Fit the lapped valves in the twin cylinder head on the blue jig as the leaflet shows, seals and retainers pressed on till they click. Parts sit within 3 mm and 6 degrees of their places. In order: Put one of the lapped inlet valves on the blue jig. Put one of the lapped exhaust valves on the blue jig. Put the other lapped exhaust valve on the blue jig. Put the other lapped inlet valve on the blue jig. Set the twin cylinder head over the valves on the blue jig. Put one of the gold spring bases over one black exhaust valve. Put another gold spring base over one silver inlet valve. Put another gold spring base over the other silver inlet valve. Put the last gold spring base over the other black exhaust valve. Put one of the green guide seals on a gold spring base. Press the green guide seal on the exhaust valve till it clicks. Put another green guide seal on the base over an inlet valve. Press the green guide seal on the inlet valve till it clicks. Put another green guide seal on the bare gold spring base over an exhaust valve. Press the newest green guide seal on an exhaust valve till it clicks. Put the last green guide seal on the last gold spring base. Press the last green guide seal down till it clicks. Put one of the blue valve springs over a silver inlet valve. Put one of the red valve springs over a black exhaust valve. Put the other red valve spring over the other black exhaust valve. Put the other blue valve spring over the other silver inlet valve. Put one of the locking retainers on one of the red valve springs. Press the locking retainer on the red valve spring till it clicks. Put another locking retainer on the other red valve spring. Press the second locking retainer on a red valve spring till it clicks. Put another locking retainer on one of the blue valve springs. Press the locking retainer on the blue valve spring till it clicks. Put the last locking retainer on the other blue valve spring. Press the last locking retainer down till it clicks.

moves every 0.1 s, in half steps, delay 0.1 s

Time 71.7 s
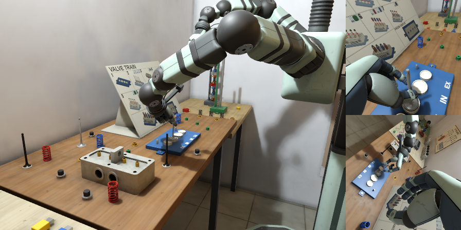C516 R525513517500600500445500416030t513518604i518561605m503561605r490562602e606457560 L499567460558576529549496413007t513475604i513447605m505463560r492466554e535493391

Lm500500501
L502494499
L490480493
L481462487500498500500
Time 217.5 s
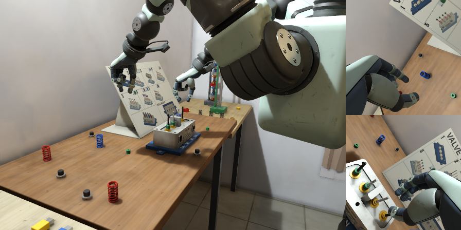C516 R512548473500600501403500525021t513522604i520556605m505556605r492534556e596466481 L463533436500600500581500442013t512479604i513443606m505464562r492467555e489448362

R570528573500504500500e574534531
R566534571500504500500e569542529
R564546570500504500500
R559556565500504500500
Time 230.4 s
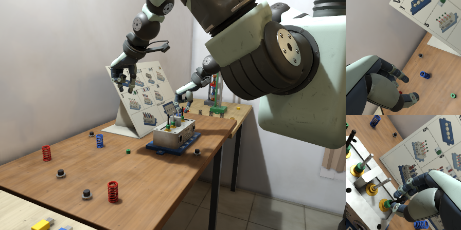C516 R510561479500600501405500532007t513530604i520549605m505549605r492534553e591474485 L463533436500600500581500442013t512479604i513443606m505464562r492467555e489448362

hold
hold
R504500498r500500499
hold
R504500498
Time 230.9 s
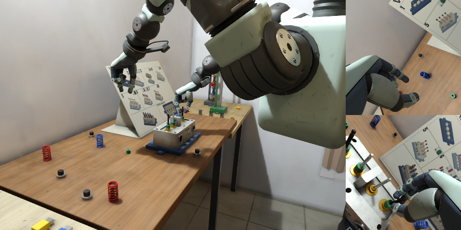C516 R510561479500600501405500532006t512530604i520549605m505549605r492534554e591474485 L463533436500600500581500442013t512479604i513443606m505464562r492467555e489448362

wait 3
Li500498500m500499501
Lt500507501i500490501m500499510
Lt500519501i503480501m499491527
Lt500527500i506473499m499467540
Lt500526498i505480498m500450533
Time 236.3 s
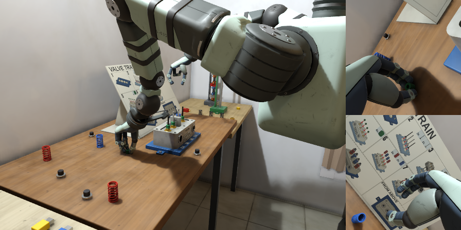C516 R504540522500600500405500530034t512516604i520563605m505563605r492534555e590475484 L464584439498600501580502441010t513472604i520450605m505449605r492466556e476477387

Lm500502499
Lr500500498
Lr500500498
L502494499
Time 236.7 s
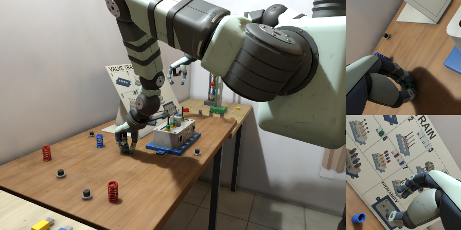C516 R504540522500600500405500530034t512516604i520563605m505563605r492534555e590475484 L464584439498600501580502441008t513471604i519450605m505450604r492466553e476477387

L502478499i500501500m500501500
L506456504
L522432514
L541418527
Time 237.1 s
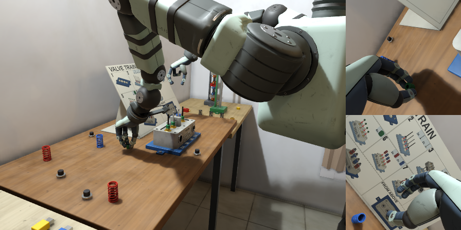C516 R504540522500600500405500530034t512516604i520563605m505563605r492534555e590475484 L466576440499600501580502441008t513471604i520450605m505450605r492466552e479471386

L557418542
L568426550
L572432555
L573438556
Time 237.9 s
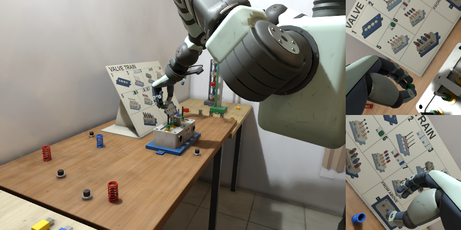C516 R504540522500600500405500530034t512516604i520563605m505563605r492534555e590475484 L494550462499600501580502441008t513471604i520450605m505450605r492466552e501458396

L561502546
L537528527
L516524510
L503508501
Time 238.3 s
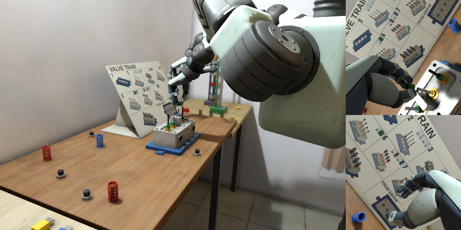C516 R505540522500600500405500530034t512516604i520563605m505563605r492534555e590475484 L505551471499600501580501441008t513471604i520450605m505450605r492466552e512460405

L500500496502502499500
L500498496
hold
hold
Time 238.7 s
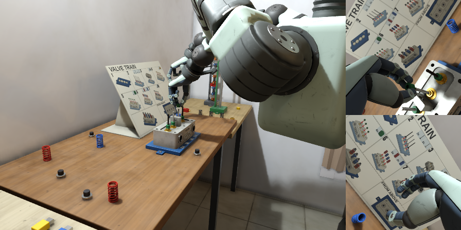C516 R504540522500600500405500530034t512516604i520563605m505563605r492534555e590475484 L505552471499600501580501440008t513471604i520450605m505450605r492466552e512461405

hold
hold
L498498496
hold
L498500496
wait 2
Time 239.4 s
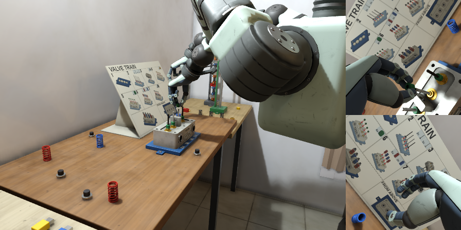C516 R504540522500600500405500530034t512516604i520563605m505563605r492534555e590475484 L505552471499600501580502440008t513471604i520450605m505450605r492466552e511461405

L500500496
L502502495497498499500
L503508496
L501512497500500500500
L499522498
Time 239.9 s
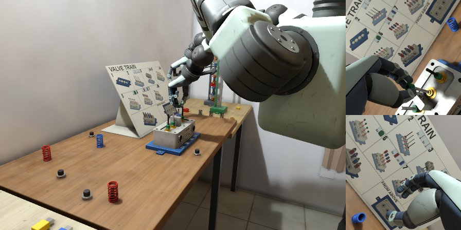C516 R504540522500600500405500530034t512516604i520563605m505563605r492534555e590475484 L505553471500600500581500441008t513471604i520450605m505450605r492466552e512461406

L500532496
L500544496
L498548496
L499540498
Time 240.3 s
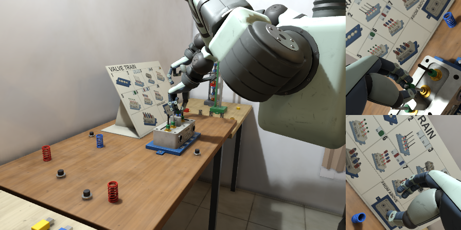C516 R504540522500600500405500530034t512516604i520563605m505563605r492534555e590475484 L505561471499600500580501440008t513471604i520450605m505450605r492466552e511467409

L501526497
L501512497
hold
hold
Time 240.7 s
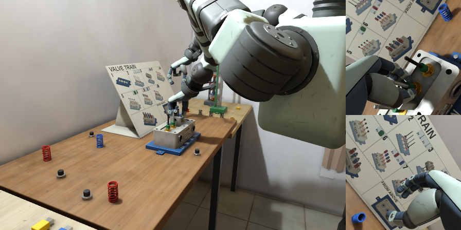C516 R504540522500600500405500530034t512516604i520563605m505563605r492534555e590475484 L505566471499600500580501440008t513471604i520450605m505450605r492466552e511469411

hold
Lt499498500i500501500r500500499
Lt500499500r500500499
Lt500501500i500499500m500499500r500500501
Lr500500501
Lt500501500i500498500m500498500
Lt500501500
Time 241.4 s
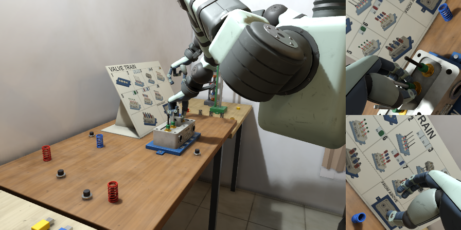C516 R504540522500600500405500530034t512516604i520563605m505563605r492534555e590475484 L505566471499600500580501440010t512472604i520450605m505449605r492466552e511469411

L500496496
L500484496
L501472497i500499500m500499500r500500501
L507478492t500501500i500498500m500498500r500500502
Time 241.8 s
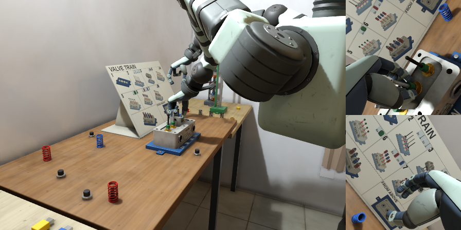C516 R504540522500600500405500530034t512516604i520563605m505563605r492534555e590475484 L505565471499600500580501440012t512473604i520448605m505448605r492466552e511468410

L516492486t500502500r500500503
L514500487
L507504492
L502508495
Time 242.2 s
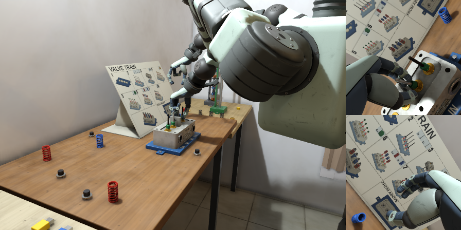C516 R504540522500600500405500530034t512516604i520563605m505563605r492534555e590475484 L507562469499600500580501440016t512475604i520446605m505446605r492466555e512466409

L502510495
L504512494
L506516493m500500501
L505522491
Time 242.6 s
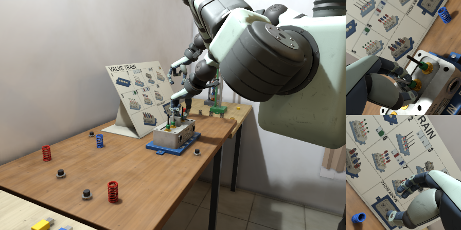C516 R504540522500600500405500530034t512516604i520563605m505563605r492534555e590475484 L508563469499600501580502441016t512475604i520446605m505446605r492466555e512467410

L507526490
L508528489i500500501e490524511
L510530489e485528511
Le487524510
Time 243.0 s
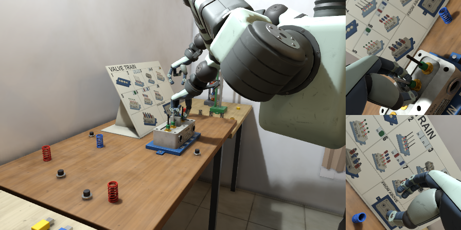C516 R505540522500600500405500530034t512516604i520563605m505563605r492534555e590475485 L508563469497600503581504441016t512475604i520446605m505446605r492466555e512468411

Lm501500501
hold
hold
L504512494
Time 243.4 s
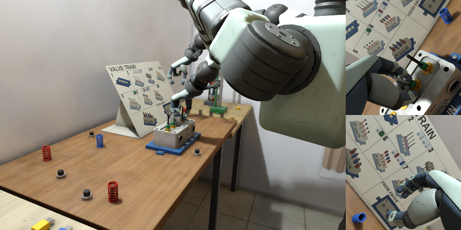C516 R505540522500600500405500530034t512516604i520563605m505563605r492534555e589475485 L508563469497600503581504441016t512475604i520446605m505446605r492466555e511469411

L499496498
L489494505m500502501
L485496509
L487510506
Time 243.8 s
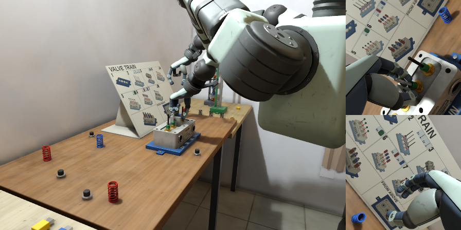C516 R504541522500600500405500530034t512516604i520563605m505563605r492534555e590475484 L506563471499600501580501440016t512475604i520446606m506447606r492466555e510468410

L494520501m500500499
L499516498
L501506497
hold
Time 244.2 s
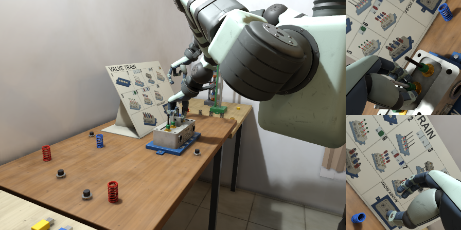C516 R504540522500600500405500530034t512516604i520563605m505563605r492534555e590475484 L505566471499600500580501440016t512475604i520446606m506447605r492466555e509470411

Li500503500m500502500
Lt501497501i500505500m500504500
hold
Lt500496501
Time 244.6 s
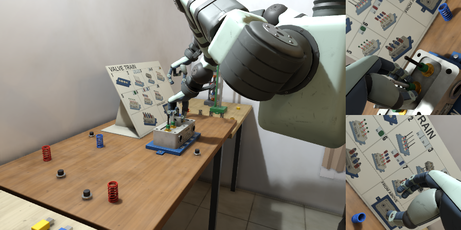C516 R504540522500600500405500530034t512516604i520563605m505563605r492534555e590475485 L505566471499600500580501440011t513473605i520450606m506450605r492466555e509470411

Lt500499499i500502499
Lt500498500i500500499
Lt500497499
L501494497m499501500
L501488497i500501500
L499476498t500497499m499502499
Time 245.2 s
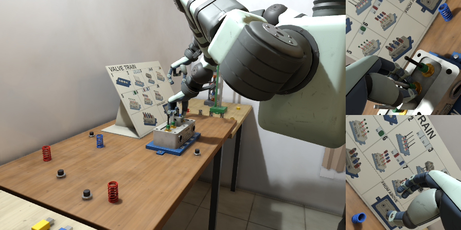C516 R504540522500600500405500530034t512516604i520563605m505563605r492534555e590475485 L505566471499600500580501440009t513472605i520450605m506450606r492466555e510470411

L498466496
L500476496t500498500
Lt500500501m501500500
L499498498
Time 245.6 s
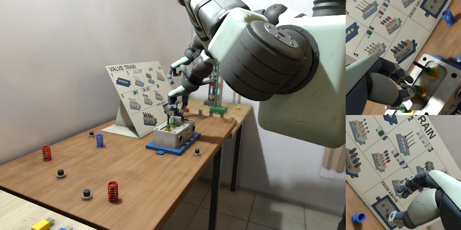C516 R504540522500600500405500530034t512516604i520563605m505563605r492534555e590475485 L505561471499600500580501440005t513469604i520451605m505452605r492466555e510467409

Lt500501500
L501494497t500502500i500499500m500498500
L500472496t500505499i500496500m500495500
L495450494t500505500
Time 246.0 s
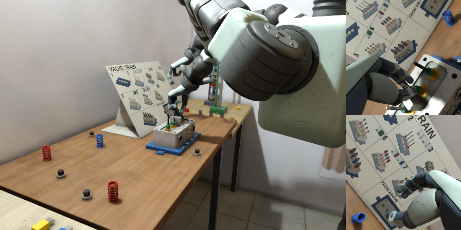C516 R504540522500600500405500530034t512516604i520563605m505563605r492534555e590475485 L505560471499600500580501440007t512471605i520451605m506451605r492466555e510465408

L465448486
L434462476
L409486470t500504500i500496500m500496500
L401508467t500507500i500492500m500493500
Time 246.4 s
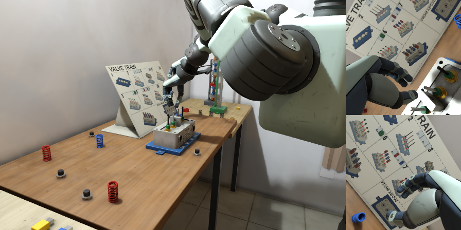C516 R505540522500600500405500530034t512516604i520563605m505563605r492534555e590475484 L496550468499600501580501440015t512475605i520447605m506447605r492466555e502460400

L400522465t500509500i500490500m500491500
L401526467
L401526467e437528465
L402528466
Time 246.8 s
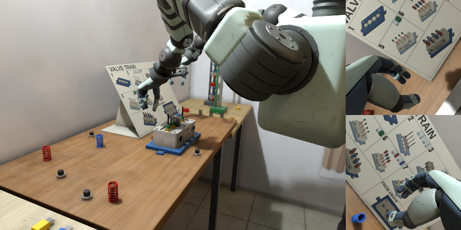C516 R504540522500600500405500530034t512516604i520563605m505563605r492534555e590475485 L476554462499600500580501441031t512483605i520438605m506438605r492466555e493462394

L402532466
L403532468
L403532468
L408532468
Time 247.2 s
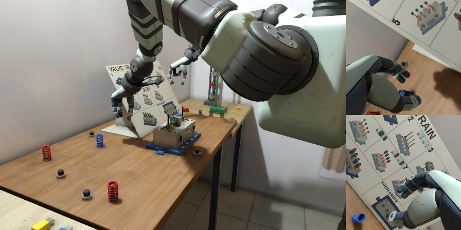C516 R504540522500600500405500530034t512516604i520563605m505563605r492534555e590475485 L455561456499600500580501441034t512484605i520437605m506437605r492466555e481468387

L422528475
L442520481
L471510489
hold
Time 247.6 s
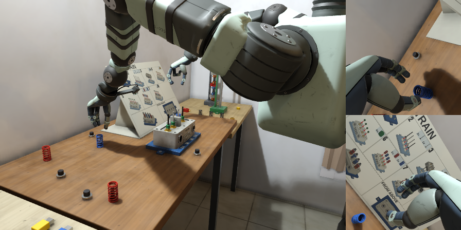C516 R504540522500600500405500530034t512516604i520563605m505563605r492534555e590475485 L438567450499600500580501441034t512484605i520437605m506437605r492466555e475475383

hold
L504498498
hold
hold
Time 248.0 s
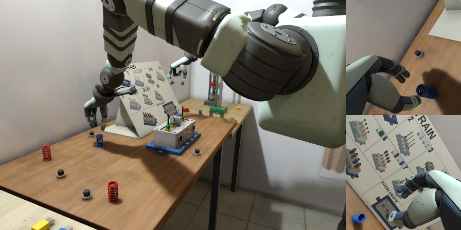C516 R504540522500600500405500530034t512516604i520563605m505563605r492534555e590475485 L437568450499600500580501441034t512484605i520437605m506437605r492466555e475475382

hold
L504498500
hold
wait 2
L504520498500502500500
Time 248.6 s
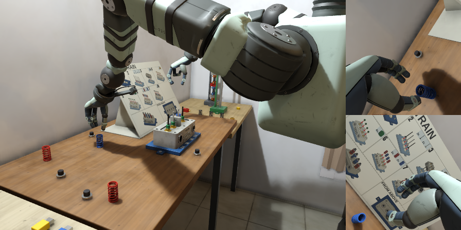C516 R504540522500600500405500530034t512516604i520563605m505563605r492534555e590475485 L437568450499600500580501441034t512484605i520437605m506437605r492466555e475475383

L504540498
L501544497
L501534497503500501500
L503518496
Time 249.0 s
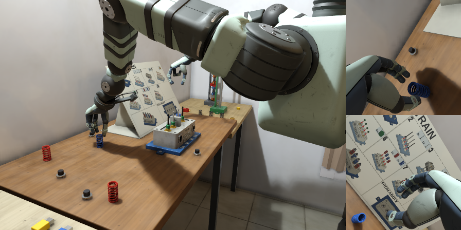C516 R504540522500600500405500530034t512516604i520563605m505563605r492534555e590475485 L437574450499600500580501440034t512484605i520437605m506437605r492466555e474479384

L503506496
hold
Lt500497500i500501500m500501500
Lt500494500i500505500m500505500
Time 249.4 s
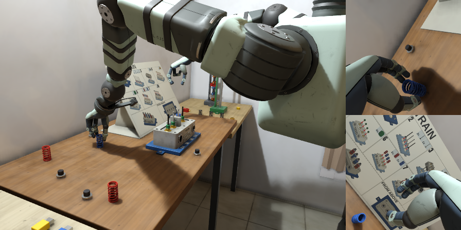C516 R504540522500600500405500530034t512516604i520563605m505563605r492534555e590475485 L437577450499600501580502440034t512484605i520437605m506437605r492466555e473481384

hold
Lt500495500i500505500m500505500
Lt500497500i500505500m500505500
Lt500496499i500502500m500501500
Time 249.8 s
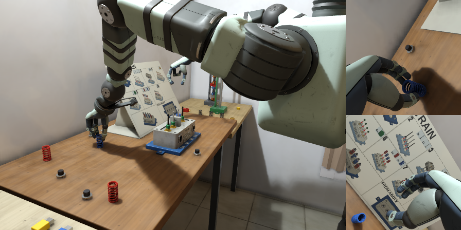C516 R504540522500600500405500530034t512516604i520563605m505563605r492534555e590475485 L437577450499600501580502440023t512478605i520442605m506442605r492466555e473481385

Lt501500500m500501500
Lt500499500i500501500
Lt500497499i500502499m500502499r500500499
Lr500500498
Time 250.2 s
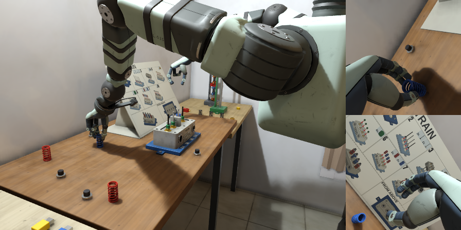C516 R504540522500600500405500530034t512516604i520563605m505563605r492534555e590475485 L437577450499600501580502440020t513477604i520444605m506444605r492466555e473481385

Lm500502500
Li499502500r500500498
Lr500500498
L502494499
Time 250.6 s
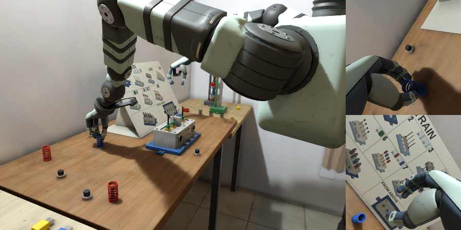C516 R504540522500600500405500530034t512516604i520563605m505563605r492534555e590475485 L437577450499600501580502440018t513476604i520445605m506444605r492466553e473481385

L506480499
L517462503
L543448511500498500500
L571442520e527462511
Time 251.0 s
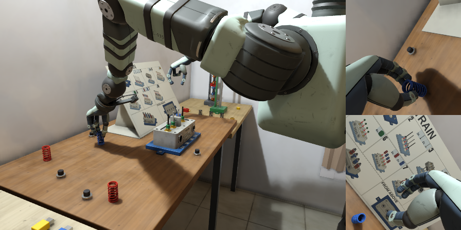C516 R504540522500600500405500530034t512516604i520563605m505563605r492534555e590475485 L439573450499600501580502440018t513476604i520445605m506445605r492466552e474478384

L590442526e534462520
L595448528498498501500e540464528
L597452527
L597454527500498500500
